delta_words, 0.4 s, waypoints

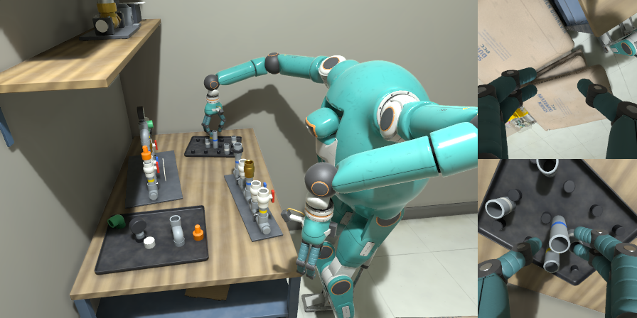R -132 651 1443, 0 100 0, -81 0 -59, 38, tips 0 -28 145, 12 27 147, -12 27 146. L 160 602 562, 0 100 1, 51 -1 86, 48, tips 0 33 145, 12 -32 146, -12 -32 147. Base. Camera 745, -1 49 87, 100 3 0

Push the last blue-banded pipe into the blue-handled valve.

R down 5 tipaway 0 close 4t500504500i500496500m500496500 L right 0 close 1t500500500i500500500m500500500
